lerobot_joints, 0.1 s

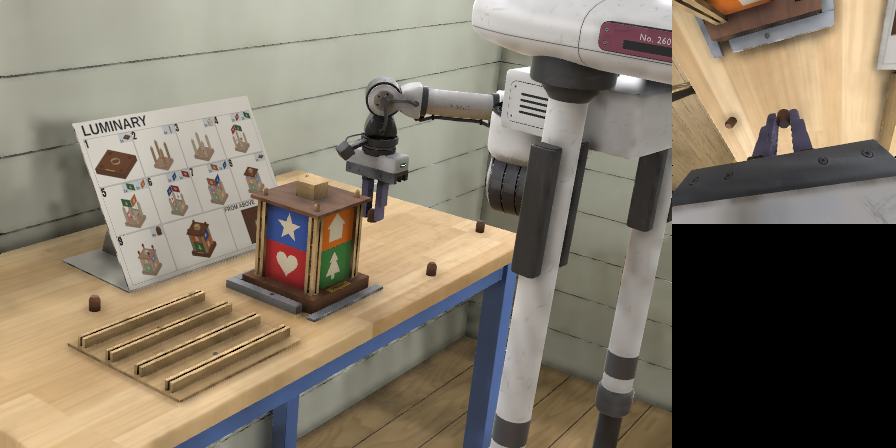R joints 77 93 -86 121 -85 91 -53, 638 -120 938, 1 0 -100, 99 12 0, 18. Torso joints 645. Base. Camera -470 1175 1509, 64 -69 -33, -71 -70 7
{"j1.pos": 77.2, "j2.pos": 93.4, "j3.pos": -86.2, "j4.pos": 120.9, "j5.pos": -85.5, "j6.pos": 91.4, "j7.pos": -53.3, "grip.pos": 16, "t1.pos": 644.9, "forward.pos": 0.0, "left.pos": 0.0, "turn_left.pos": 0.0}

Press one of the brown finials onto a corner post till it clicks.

{"j1.pos": 71.9, "j2.pos": 96.8, "j3.pos": -81.7, "j4.pos": 119.6, "j5.pos": -80.2, "j6.pos": 93.9, "j7.pos": -48.7, "grip.pos": 0, "t1.pos": 644.9, "forward.pos": 0.1, "left.pos": -0.2, "turn_left.pos": 0.0}
